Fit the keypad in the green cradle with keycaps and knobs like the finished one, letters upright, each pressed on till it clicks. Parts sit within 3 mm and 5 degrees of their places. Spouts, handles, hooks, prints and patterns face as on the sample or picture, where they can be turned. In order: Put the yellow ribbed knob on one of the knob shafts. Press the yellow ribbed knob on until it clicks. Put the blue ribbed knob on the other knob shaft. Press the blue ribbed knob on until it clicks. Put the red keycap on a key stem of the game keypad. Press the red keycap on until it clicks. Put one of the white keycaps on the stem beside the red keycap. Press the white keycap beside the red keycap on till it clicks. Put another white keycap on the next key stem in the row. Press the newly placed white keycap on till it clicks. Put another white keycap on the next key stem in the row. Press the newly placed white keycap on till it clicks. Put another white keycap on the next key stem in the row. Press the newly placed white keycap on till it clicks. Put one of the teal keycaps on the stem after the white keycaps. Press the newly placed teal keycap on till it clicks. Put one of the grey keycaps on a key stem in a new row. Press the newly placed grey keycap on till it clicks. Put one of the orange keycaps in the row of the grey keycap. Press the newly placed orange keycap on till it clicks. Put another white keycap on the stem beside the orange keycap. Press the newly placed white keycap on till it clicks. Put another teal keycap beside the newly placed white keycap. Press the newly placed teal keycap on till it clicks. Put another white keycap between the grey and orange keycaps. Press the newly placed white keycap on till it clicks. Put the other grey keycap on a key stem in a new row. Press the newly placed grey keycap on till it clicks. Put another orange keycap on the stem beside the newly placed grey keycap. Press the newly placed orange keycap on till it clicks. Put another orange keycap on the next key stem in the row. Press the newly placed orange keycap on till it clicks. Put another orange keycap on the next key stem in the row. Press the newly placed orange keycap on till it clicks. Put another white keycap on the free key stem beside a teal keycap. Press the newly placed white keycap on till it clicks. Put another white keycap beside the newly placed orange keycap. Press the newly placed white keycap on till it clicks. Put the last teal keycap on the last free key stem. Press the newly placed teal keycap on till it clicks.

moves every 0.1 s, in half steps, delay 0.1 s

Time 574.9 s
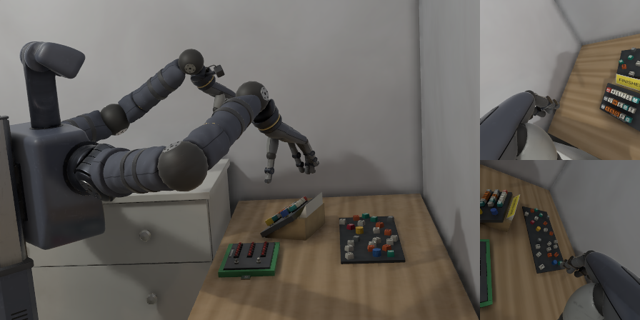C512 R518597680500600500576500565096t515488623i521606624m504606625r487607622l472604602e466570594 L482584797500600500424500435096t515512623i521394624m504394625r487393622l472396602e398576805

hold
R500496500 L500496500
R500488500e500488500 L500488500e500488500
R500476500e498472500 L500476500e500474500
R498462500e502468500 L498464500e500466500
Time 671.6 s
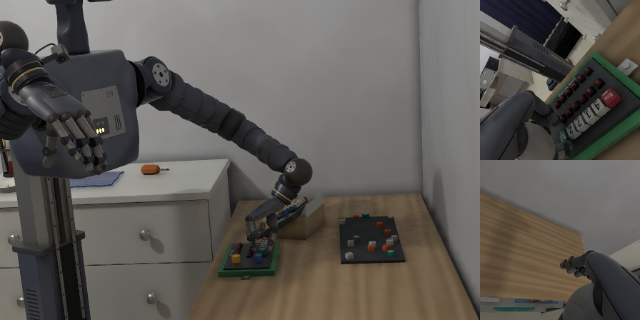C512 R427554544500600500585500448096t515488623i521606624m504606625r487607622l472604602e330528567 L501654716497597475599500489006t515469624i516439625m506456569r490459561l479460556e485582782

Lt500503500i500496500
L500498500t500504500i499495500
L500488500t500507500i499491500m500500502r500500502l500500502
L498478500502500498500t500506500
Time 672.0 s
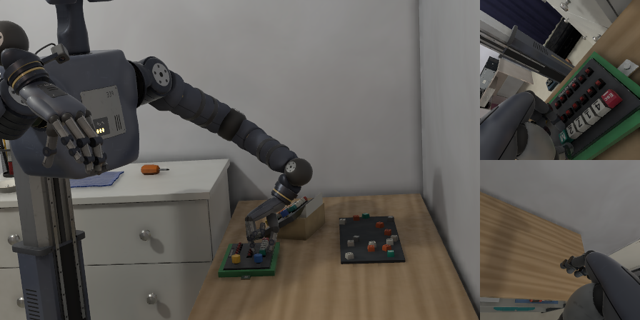C512 R427554544500600500585500448096t515488623i521606624m504606625r487607622l472604602e330528567 L501653716497597475599500489014t515474624i515433625m506457570r490459562l479460556e485582782

L492478499510500497500m500501503r500500502
L484482497518500498500t500502500m500500502r500500502l500500501
L476490494526500498500m500500502l500500501
L474496494530500497500m500499502r500500502
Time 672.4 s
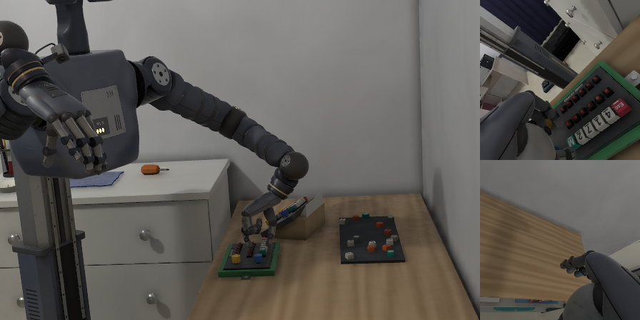C512 R427554544500600500585500448096t515488623i521606624m504606625r487607622l472604602e330528567 L498650716499599487599500489020t515478624i515428625m507457573r490459565l478460558e487581781

L476502496531500495500l500501501
L480508496524500496500
L488514499514500499500
L496518502l501500501
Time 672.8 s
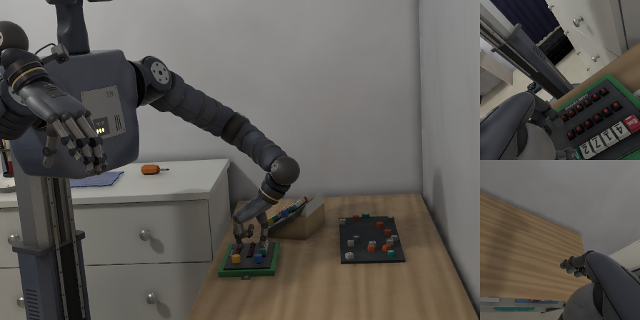C512 R427554544500600500585500448096t515488623i521606624m504606625r487607622l472604602e330528567 L494651716502600505599499489021t515478624i515428625m507456574r490459566l478461559e488585776

L500520504
L498524504
L498530506
L497536508t500501501
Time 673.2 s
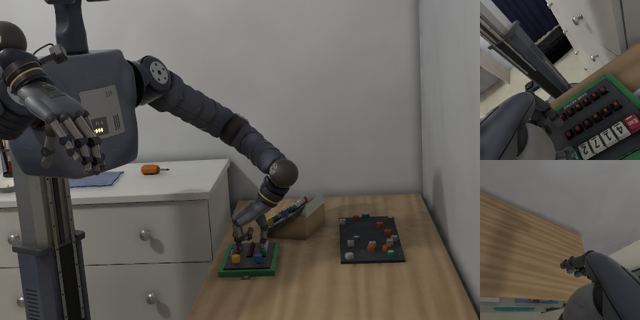C512 R426554544500600500585500448096t515488623i521606624m504606625r487607622l472604602e330528567 L494652716504600505599496489021t515478623i515428625m507456574r490459566l479461560e488585776

L497536508
L497536508
Lt500501502
hold
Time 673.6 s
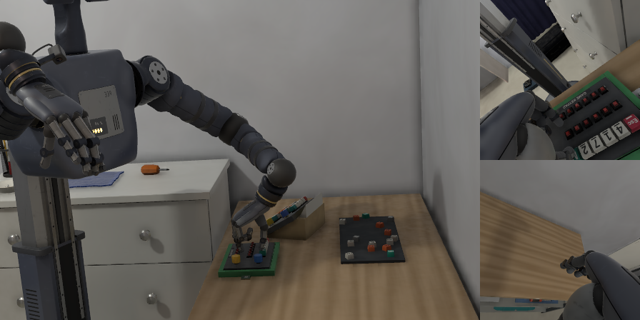C512 R426555544500600500585500448096t515488623i521606624m504606625r487607622l472604602e330528567 L494652716506600505599494489020t515478623i515428625m507456574r490459566l479461560e488585777

L497532508t500499502i500504500
L499516508t500498501i500505500
L503496508501496510500i500505500
L521478512501478508500t501495500i500504500
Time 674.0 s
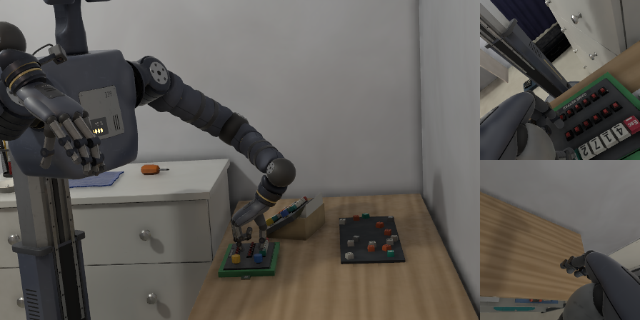C512 R427555544500600500585500448096t515488623i521606624m504606625r487607622l472604602e330528567 L494652717504600505599496490018t514477625i515433625m507456574r490459566l479461560e488585777

L543464518501454506500t501497500i500501500
L564472525502430504500t500496499i500504499m500500499r500500499l500500499
L582490533504410502500t500497500i500501500m499500500r499500500l500501500
L591500538504402502500t500497499i500504499m500500499r500500499l500500499
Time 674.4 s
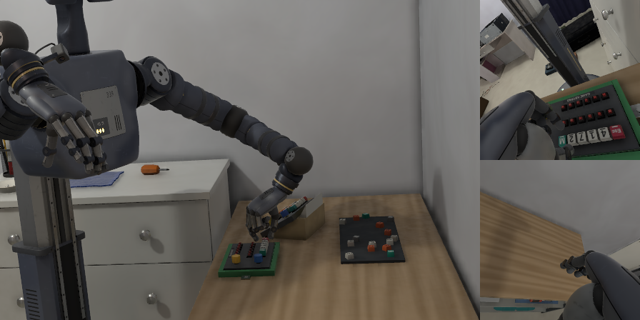C512 R427554544500600500585500448096t515488623i521606624m504606625r487607622l472604602e330528567 L507647722498600508592499539011t515472624i515436625m506456574r490459566l479461559e487578783

L595502540504400502500t500498500m500500498r500500498l500500498e490468529
L595500540504400502500t500500501i500499500m500500501r500500501l500500501e490470527
L593500538502400502500t500501501l500500501e488476523
L589500540500402502500e486478523
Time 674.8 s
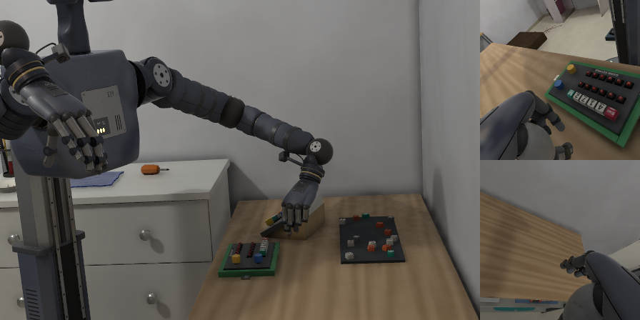C512 R427554544500600500585500448096t515488623i521606624m504606625r487607622l472604602e330528567 L527647730489599506541499591010t515472625i516436625m506456574r490460566l479461560e484573789

L588500546500402504500
L586502549500400504500
L584500553500400502500
L580500557500400502500
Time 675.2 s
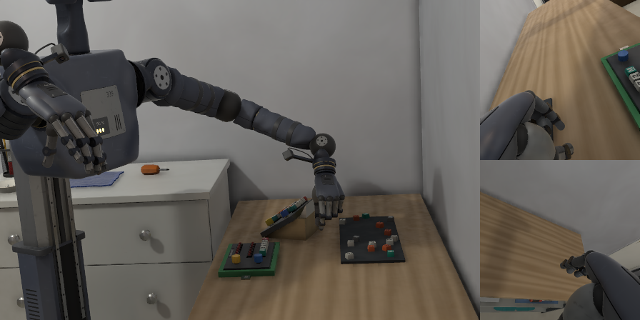C512 R427554544500600500585500448096t515488623i521606624m504606625r487607622l472604602e330528567 L546647740485599496467499595011t515472625i516435625m506456575r490460566l479461560e481568793

L575500559498402502500
L569500558498406502500
L566502556498412502500e505466506
L556502549498422500500e514468501
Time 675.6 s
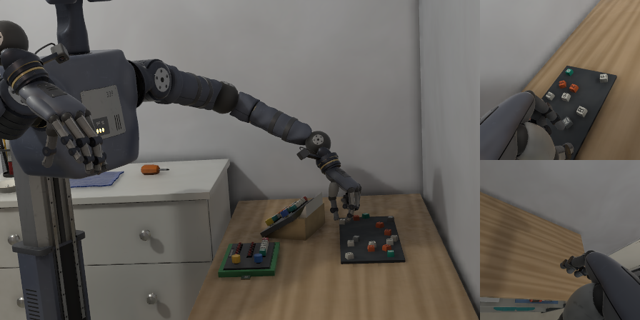C512 R427554544500600500585500448096t515488623i521606624m504606625r487607622l472604602e330528567 L562647753489598484414499550011t515472625i516435625m506456575r490460566l479461560e481562796

L547500540498436498500
L539500533498444500500
L537500535498444500500
L539502535498442500500
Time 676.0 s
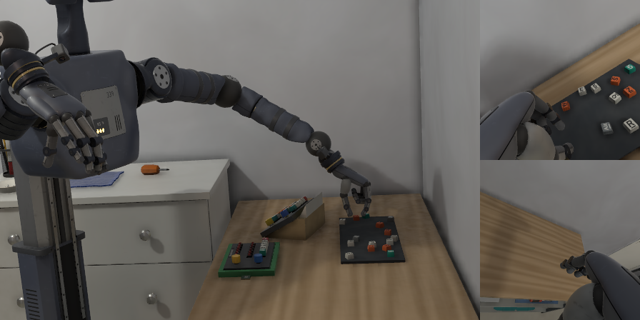C512 R427554544500600500585500448096t515488623i521606624m504606625r487607622l472604602e330528567 L572647761498598480400499507011t515472625i516435625m506456575r490460566l479461560e483559795

L543502536498440500500e501534488
L545500540498438498500e501546484
L552502549496424498500
L565500558496410498500
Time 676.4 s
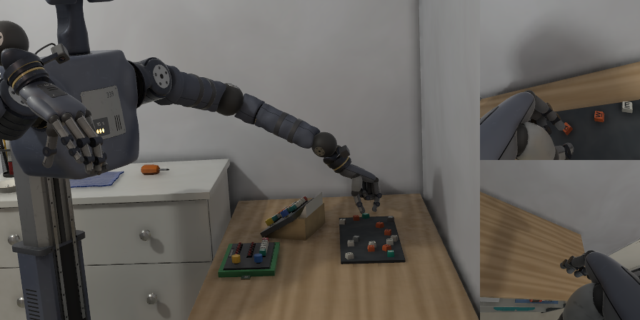C512 R427554544500600500585500448096t515488623i521606624m504606625r487607622l472604602e330528567 L583647770509597479409499459011t515472625i516435625m506456575r490460566l479461560e484568791

L567506558498406496500
L564514554498412496500
L547526536500434498500
L525534516500464498500
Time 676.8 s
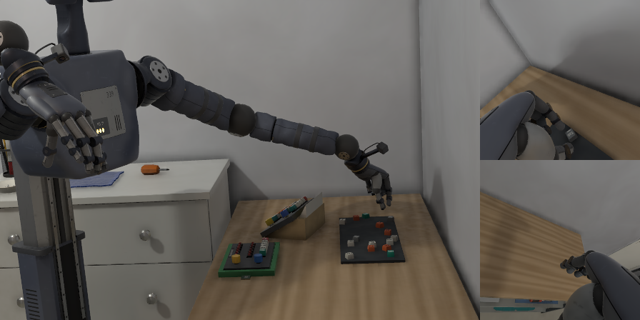C512 R428554544500600500585500448096t515488623i521606624m504606625r487607622l472604602e330528567 L596650781522597486449499414011t515472625i516435625m506456575r490460566l479461560e495580772

L508530505502486498500
hold
L498504500500498500500
hold
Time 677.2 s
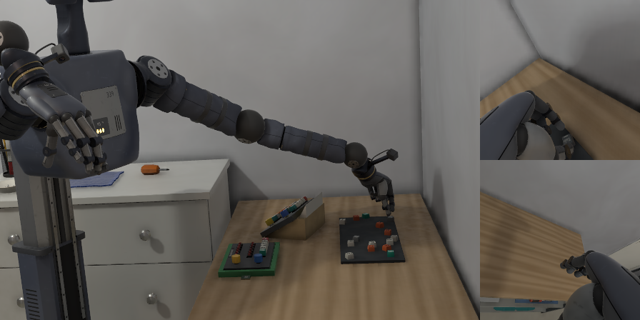C512 R427554544500600500585500448096t515488623i521606624m504606625r487607622l472604602e330528567 L597653782523597488455500411011t515472625i516435625m506456575r490460566l479461560e498582766

hold
L500506500
L498514502500502500500
L498522502
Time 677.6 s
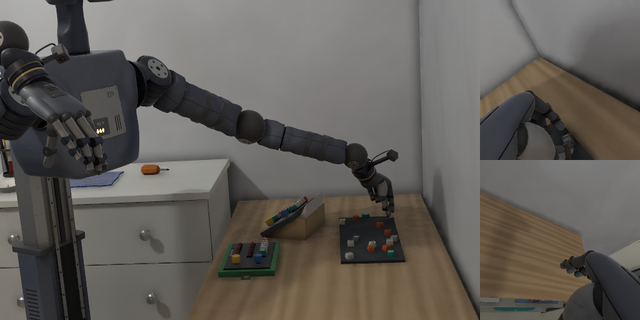C512 R427554544500600500585500448096t515488623i521606624m504606625r487607622l472604602e330528567 L597655782523597488454500411011t515472625i516435625m506456575r490460566l479461560e498582765

L500524500
L502516498
L500506500
hold
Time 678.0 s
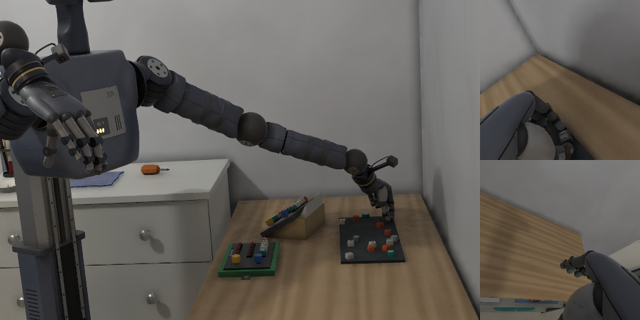C512 R427554544500600500585500448096t515488623i521606624m504606625r487607622l472604602e330528567 L597659782523597488454500411011t515472625i516435625m506456575r490460566l479461560e499583762

hold
L500500502t500497499
Lt500493499i500504500
Lt500494500
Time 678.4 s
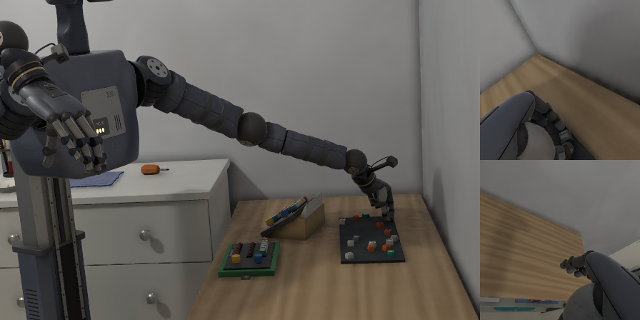C512 R427554544500600500585500448096t515488623i521606624m504606625r487607622l472604602e330528567 L597659782523597488454500411008t515469624i516436625m506456575r490460566l479461560e499583761

Li500504500
Lt500500499i500501500
Lt500498499i500503499m500500498r500500498l500500498
Lt500496499i500505499m500500497r500500497
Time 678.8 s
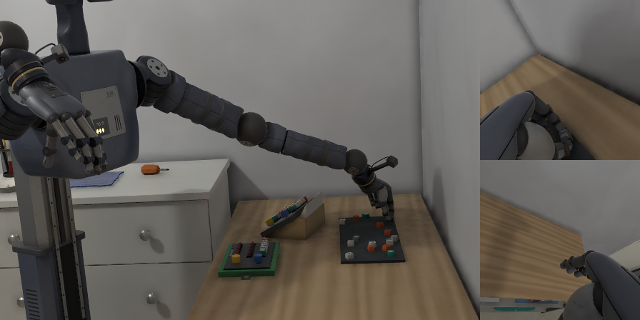C512 R427554544500600500585500448096t515488623i521606624m504606625r487607622l472604602e330528567 L597658782523597488454500411005t515467624i515438625m506456574r490460566l479461559e499583761

L500486500m500500497r500500497l501500497
L500464500m500500497r500500497
L489452493500514500500
L474452480500536500500m500500498r500499499l500499499e452474594
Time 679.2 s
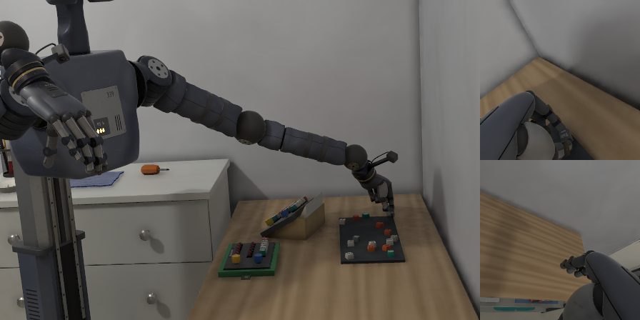C512 R428554544500600500585500448096t515488623i521606624m504606625r487607622l472604602e330528567 L597652781523597487451500413005t515467624i515439626m506456570r490460562l479461556e496582769

L459460468500556500500e447456604
L442478453500578502500
L433494442498592502500
L440498447498584502500
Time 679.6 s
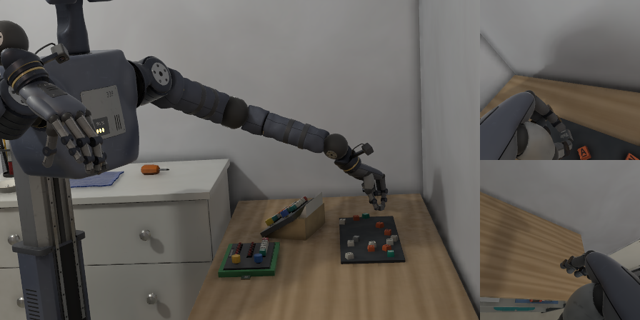C512 R427554544500600500585500448096t515488623i521606624m504606625r487607622l472604602e330528567 L585647772513597478413500450005t515467625i515439626m506456569r490459562l479460556e485571790

L453498458498568500500
L461500465498558500500
L463502467498556500500
L465500467500554500500
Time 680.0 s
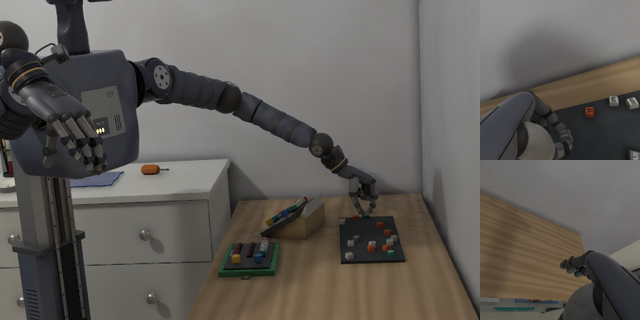C512 R427554544500600500585500448096t515488623i521606624m504606625r487607622l472604602e330528567 L575647763501597474400500495005t515467625i515439626m506456569r490459562l479460556e482563795

L463500467500552500500
L463498467500554500500
L459498460498562500500
L446500447498580502500
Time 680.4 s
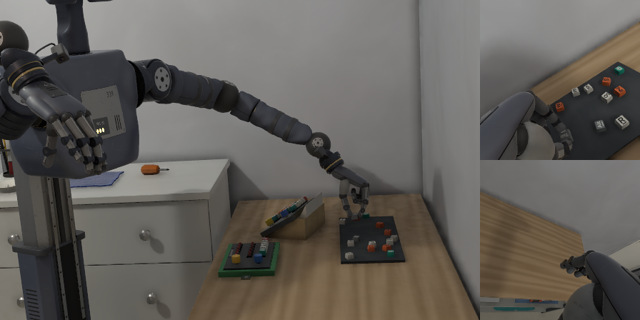C512 R427554544500600500585500448096t515488623i521606624m504606625r487607622l472604602e330528567 L566647756491597476407500536005t515467625i515439626m506456569r490459562l479460556e480565795

L433502438500596500500
L427500434500602500500
L423498433500606500500
L421500439500608500500
